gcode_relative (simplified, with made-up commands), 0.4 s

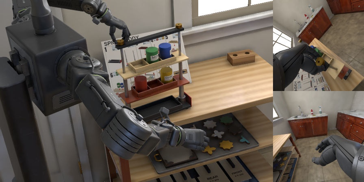R 370 -330 303, 46 54 -71, 77 -64 0, 24, tips 13 21 104, 18 58 106, 3 58 105, -11 58 103, -23 60 91. L 439 251 421, -2 1 -100, -91 41 2, 23, tips 13 -24 104, 17 -59 105, 3 -58 105, -11 -54 102, -23 -56 92. Base. Camera -359 -1280 1234, 41 74 -52, 84 -53 -9

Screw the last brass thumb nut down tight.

T1 G91 G1 X0.3 Y0.0 Z-0.1
T2 G91 G1 X1.4 Y1.0 Z0.8 A0.0 B-0.2 C-41.6 S7.7
